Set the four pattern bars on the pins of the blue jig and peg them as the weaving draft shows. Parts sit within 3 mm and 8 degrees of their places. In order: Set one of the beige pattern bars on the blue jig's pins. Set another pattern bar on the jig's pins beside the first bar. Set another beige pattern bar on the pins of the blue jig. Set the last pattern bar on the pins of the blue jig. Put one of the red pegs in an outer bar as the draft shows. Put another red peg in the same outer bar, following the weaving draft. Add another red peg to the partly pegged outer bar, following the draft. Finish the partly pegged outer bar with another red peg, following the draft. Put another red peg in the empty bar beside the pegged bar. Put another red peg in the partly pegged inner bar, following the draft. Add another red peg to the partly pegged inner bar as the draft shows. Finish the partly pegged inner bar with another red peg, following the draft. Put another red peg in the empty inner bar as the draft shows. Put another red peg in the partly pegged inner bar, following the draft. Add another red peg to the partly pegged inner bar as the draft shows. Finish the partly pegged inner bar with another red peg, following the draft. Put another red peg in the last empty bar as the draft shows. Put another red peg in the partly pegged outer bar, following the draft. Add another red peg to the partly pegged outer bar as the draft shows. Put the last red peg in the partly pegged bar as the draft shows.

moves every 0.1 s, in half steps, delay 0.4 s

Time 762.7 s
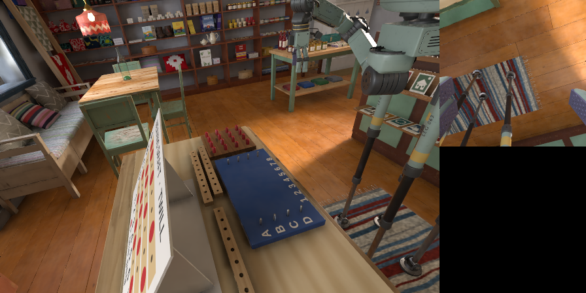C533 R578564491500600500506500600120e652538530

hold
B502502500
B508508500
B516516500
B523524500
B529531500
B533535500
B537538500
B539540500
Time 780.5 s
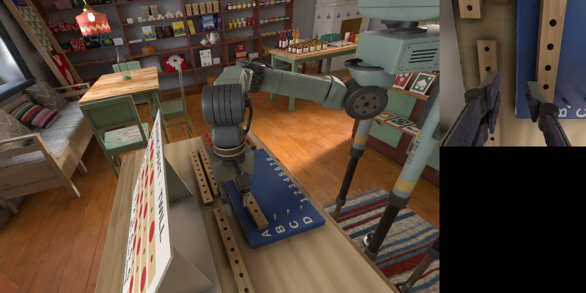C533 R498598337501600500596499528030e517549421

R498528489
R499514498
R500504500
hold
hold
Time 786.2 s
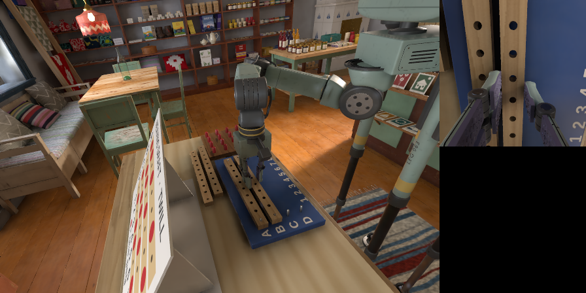C533 R512604364500600500596500528025e526553452

hold
hold
R500494500
R500482500
R490474510494500499500
R473474528489500498500
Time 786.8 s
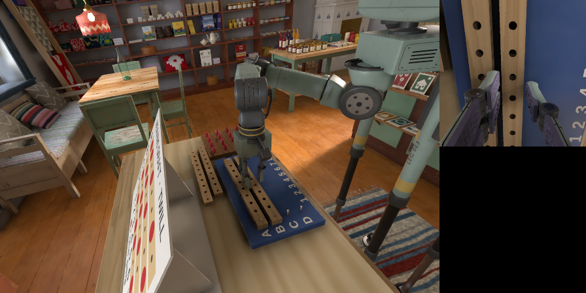C533 R512604364500600500596500528030e526553452

R452482550487500495503
R436490565487500495500
R427496571488500496500
R424498576486500497500
R425500578485500496500
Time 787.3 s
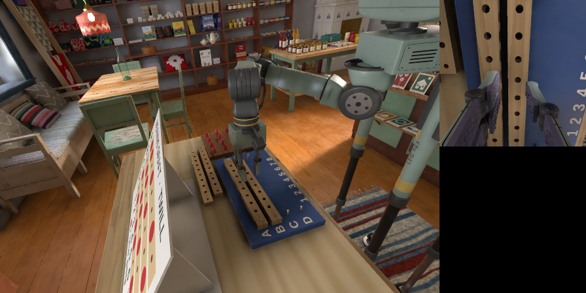C533 R510599366501600496596501528030e528553456

R425500578485500496500
R425500575486500497500
R427500574486500497500
R425502575486502497500
R425502575486502497500
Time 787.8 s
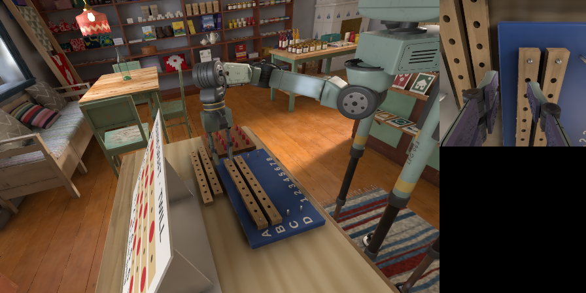C533 R491598385505598483596500528033e536561468

R430508572488500496500
R436516565488500496500
R454526546489500498500
R474532525
R490526507
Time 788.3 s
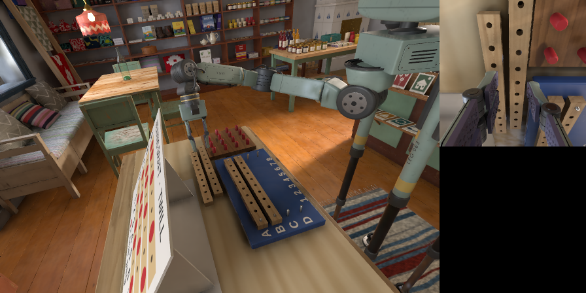C533 R470598407509594468596500528033e538567472

hold
hold
hold
hold
R500502490511500495500
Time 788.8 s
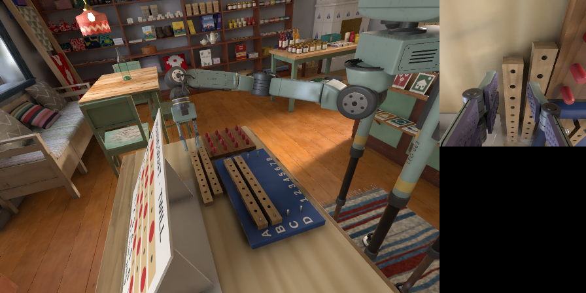C533 R461604416511592462596500528033e536571470

R503504479522498493500e475468471
R506506469529496490500e470448460
R506508469533496488500e468438449
R505508468534496486500e465438437
R505506468533496488500e467444433
R505504468534496489500e469452429
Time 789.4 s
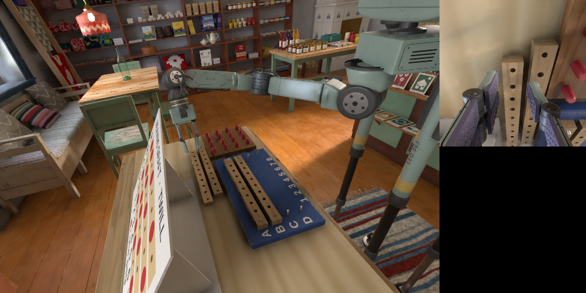C533 R461605414514594469596495528033e534568467

R505506472529496490500e473460431
R504512481520496494500e485472452
R500516493e494488480
R500518500e499500498
R500518500
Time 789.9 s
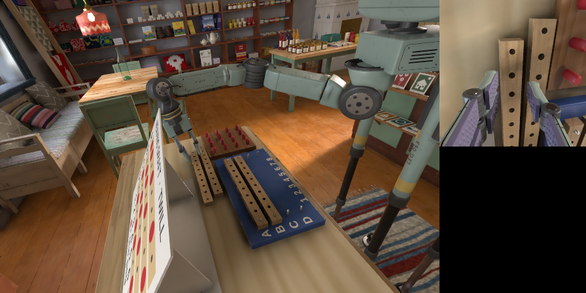C533 R463606406525597496593477528033e525553451

R496512498
R492504498
R489502498
R488500496
R491494497
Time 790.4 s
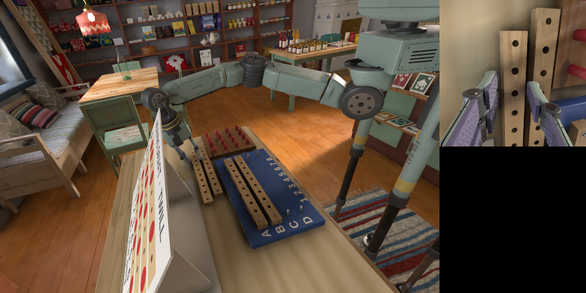C533 R463610403528596508592471527033e523550445

R496486498
R502482496497498509500
R508484490495496521500
R511488488492496527500
R512492485490494528500e533492560
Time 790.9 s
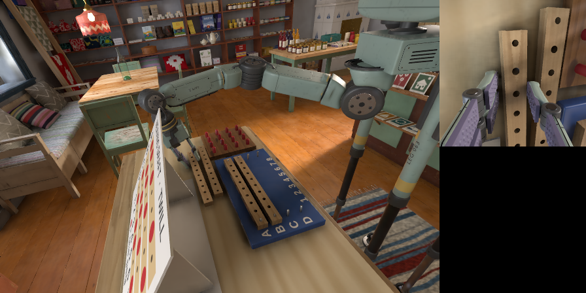C533 R461610402529595508592470527033e522551442

R513494487489494527500e531500556
R511494488491496523500
R505496494495498513500
hold
hold
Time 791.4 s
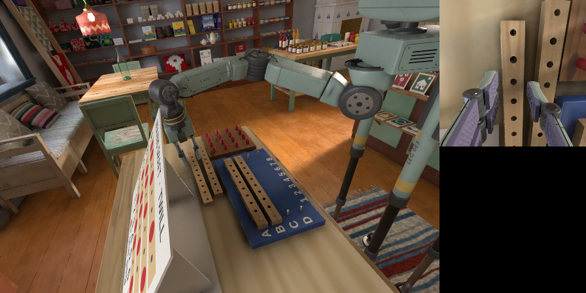C533 R463607400511599504594488531033e528547452

hold
R500506500502502499500
R500514500502504499500
R500518500
R500516500
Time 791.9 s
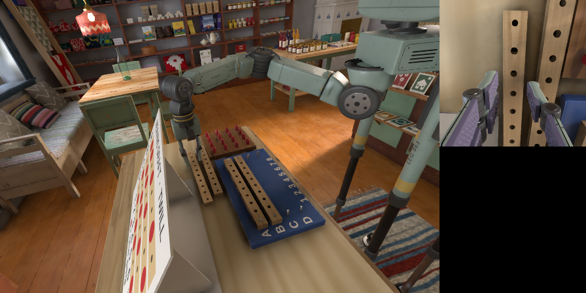C533 R464606398500600500594500533033e532546458

hold
R500502500
R500500500500500500479
hold
hold
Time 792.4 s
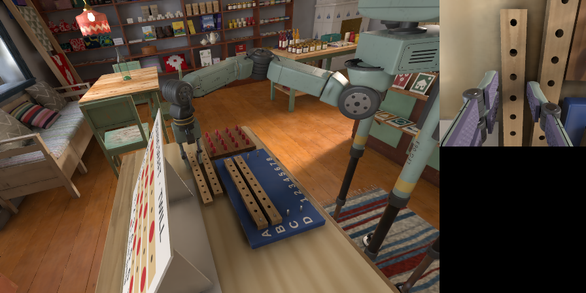C533 R464609398500600501595499531033e531548458

hold
hold
hold
hold
hold
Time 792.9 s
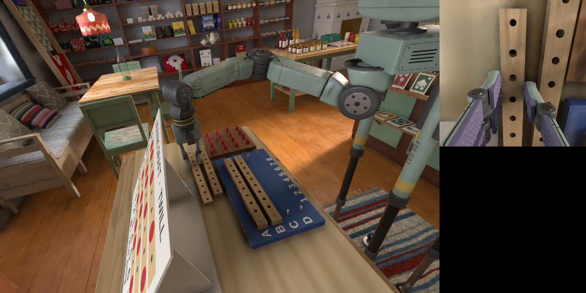C533 R464610398500600501595499531026e531548458

R500498500
R500486500
R500468500
R503450501
R511440498
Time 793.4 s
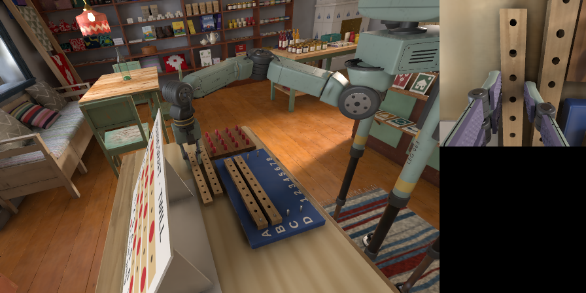C533 R464610398500600501595499532025e531548458

R534446486498502501500
R564458476
R588476469
R602488465501502497500e524496528
R606498464e516512528
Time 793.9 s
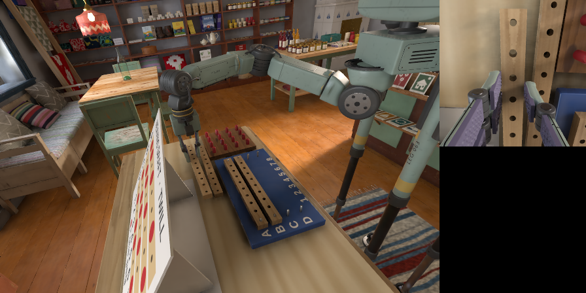C533 R465600398500600501595500531025e532543458

R606500464e516506523
R608500463499502498500e516494516
R605502463e514488510
R599506464e502508506
R585510469e491526504
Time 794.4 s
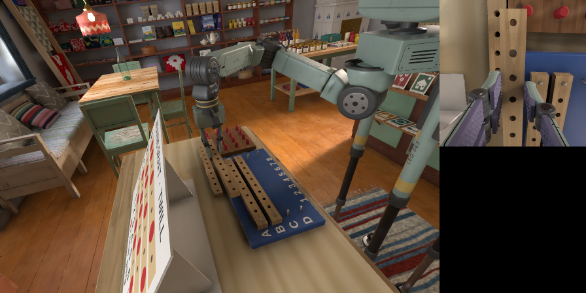C533 R487594390499600501595501530025e539540464

R556516479498502497500e488526501
R529520490
R509514496
hold
R500500500
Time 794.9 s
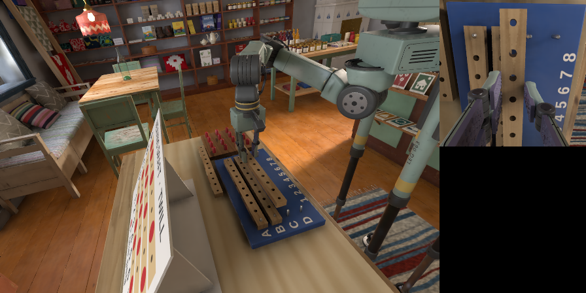C533 R513595381499600501596501529025e541540467

hold
hold
R500504500
R500508500
R500510500
R500510500
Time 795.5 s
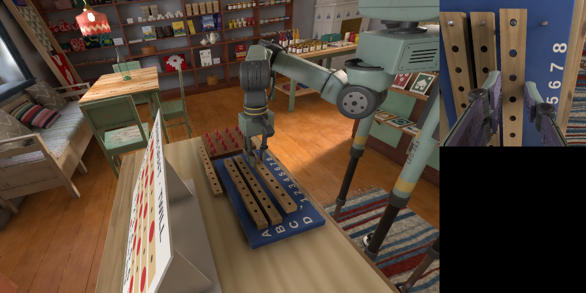C533 R517598379500600500596500528025e540542467

R500512500
R500512500
R500510500
R500510500
R500510500
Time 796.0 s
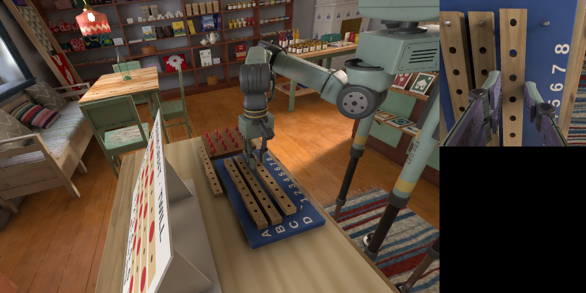C533 R517600379500600500596500528025e540543467

R500510500
hold
hold
hold
R500500500500500500510
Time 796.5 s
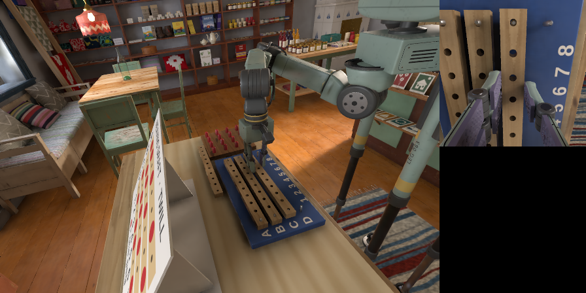C533 R517603379500600500596500528025e539544467

R500500500500500500505
hold
hold
R500496500
R500484500
R489476505
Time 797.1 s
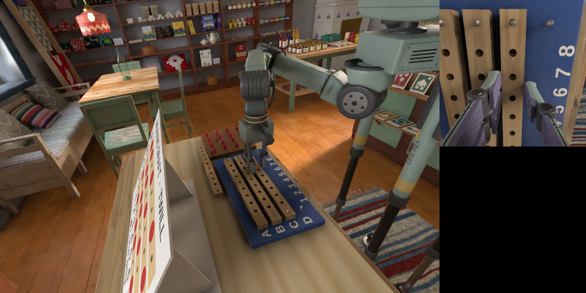C533 R517604379500600500596500528026e539545467

R467474515
R444480528
R422488538
R411496543
R409500545
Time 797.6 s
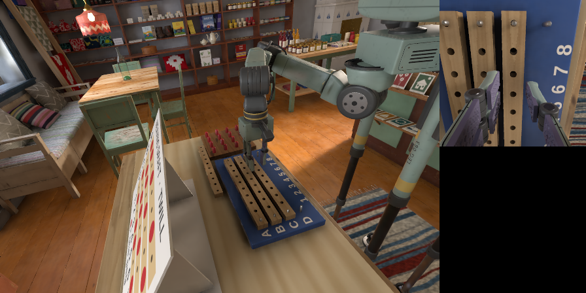C533 R516601380500600500596500528030e540544467

R409502547
R409502545501502502500
R413512542
R422526538
R446536527
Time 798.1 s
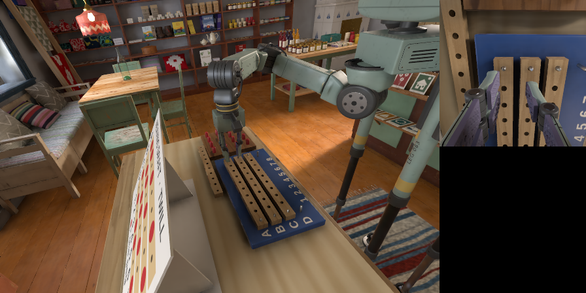C533 R496598390501600500596499528030e540546469

R473536514
R492526503
hold
hold
hold
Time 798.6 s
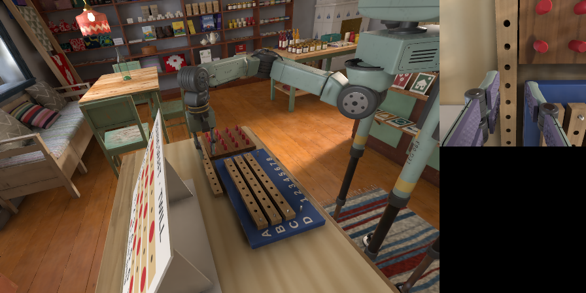C533 R476602400501600500596499527030e536550466

R502508499
R502516499
R500520500
R500518500
hold
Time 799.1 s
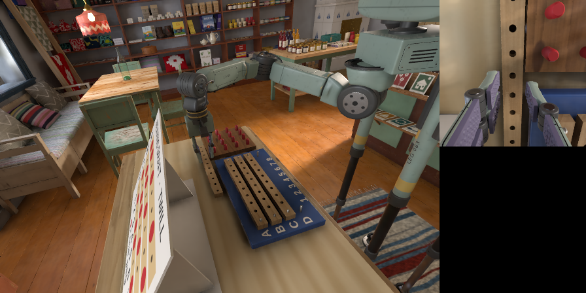C533 R475606401500600500596500527030e536552467

R500504500
hold
R500500500500500500482
hold
hold
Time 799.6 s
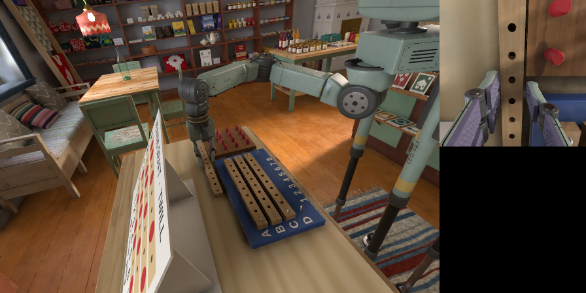C533 R475610400500600500596500527030e536554467

hold
hold
hold
hold
hold
R500494500
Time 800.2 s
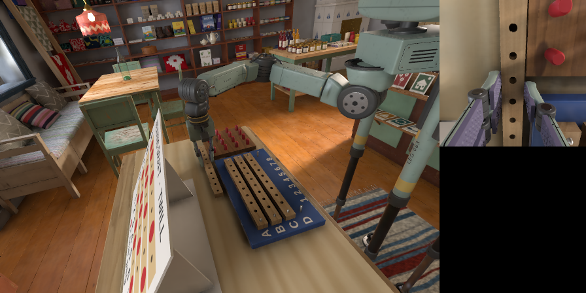C533 R475610401500600500596500527026e536554467

R500482500
R500464500
R500450500
R511444495
R530448484
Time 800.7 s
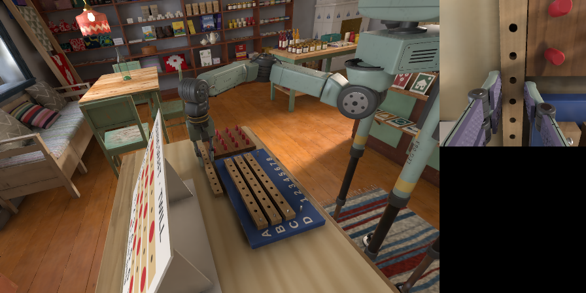C533 R475610401500600500596500527025e536554467

R555460475
R574478467
R588490459
R590498458
R593500456499498498500
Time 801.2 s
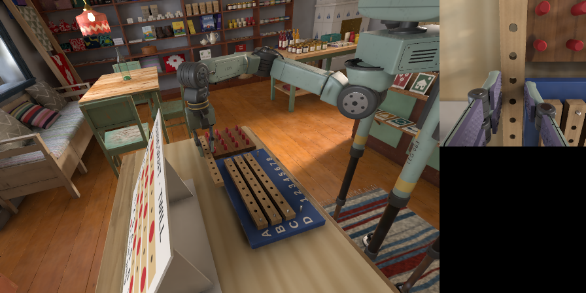C533 R477599400500600500596500527025e537547466

R592500457
R592500457
R593500456
R587504458
R577508464
